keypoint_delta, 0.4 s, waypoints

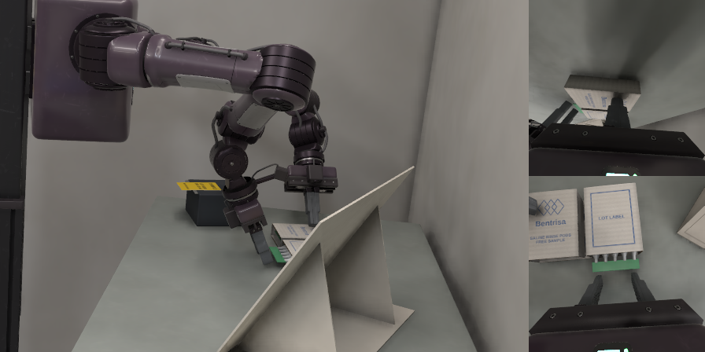R 60 599 1665, 42 91 7, 19 -1 -98, 52. L 166 572 1822, 13 78 -61, 98 0 21, 0. Base. Camera 617, 3 26 97, 99 -10 0

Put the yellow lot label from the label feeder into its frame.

R532500507501500500501500500 L499506500499502502499502502 B500500500
